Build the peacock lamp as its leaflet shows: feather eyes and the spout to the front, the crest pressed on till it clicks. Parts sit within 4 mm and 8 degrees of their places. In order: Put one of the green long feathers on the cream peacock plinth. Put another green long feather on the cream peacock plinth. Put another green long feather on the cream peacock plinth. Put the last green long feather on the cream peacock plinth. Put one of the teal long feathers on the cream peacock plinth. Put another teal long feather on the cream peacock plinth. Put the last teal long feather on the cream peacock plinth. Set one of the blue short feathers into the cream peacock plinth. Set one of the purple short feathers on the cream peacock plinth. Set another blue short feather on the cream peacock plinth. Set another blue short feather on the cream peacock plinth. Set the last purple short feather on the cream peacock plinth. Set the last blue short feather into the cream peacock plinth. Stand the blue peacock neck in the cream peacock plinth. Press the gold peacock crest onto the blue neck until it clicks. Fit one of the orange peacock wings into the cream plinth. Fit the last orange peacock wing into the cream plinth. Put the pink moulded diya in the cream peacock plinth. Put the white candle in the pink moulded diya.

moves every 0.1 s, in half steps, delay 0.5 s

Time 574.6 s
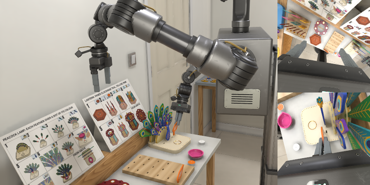C517 R545687671471587460419500559004e610582698 L457587550500600500527500596110e490515498

hold
R490506507
R480512513
R480518511
R490520505
R499518502
R502514501e490504499
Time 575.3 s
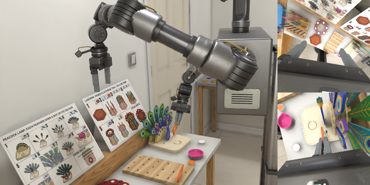C517 R544688672470587460419500559004e609582698 L457587550500600500527500596110e490515498

R501508498
hold
hold
hold
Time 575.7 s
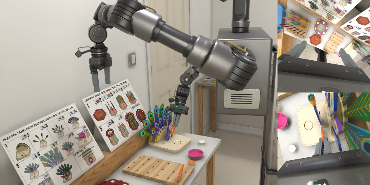C517 R542691673470586459419500559004e606585697 L457588550500600500527500596110e490515498

hold
R500512500
R500524500500500500516
R500522500
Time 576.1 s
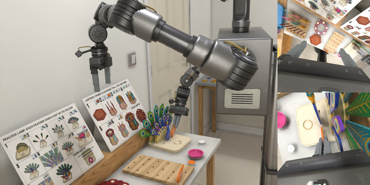C517 R542692673470587460419500559004e605585697 L457587550500600500527500596110e490515498

hold
R502502501
hold
hold
hold
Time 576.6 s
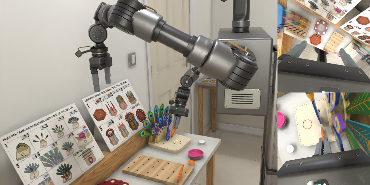C517 R542695673470587460419500559012e604587697 L457587550500600500527500596110e490515498

hold
R509474513
R518448518
R521434494500498500500
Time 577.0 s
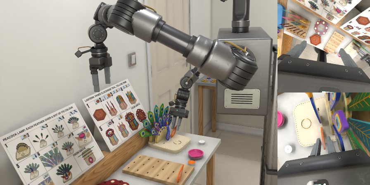C517 R542696673470587460419500559020e604587697 L457587550500600500527500596110e490515498

R518442453499496502500
R508458415498496501500
R502478394498496501500
R496492384
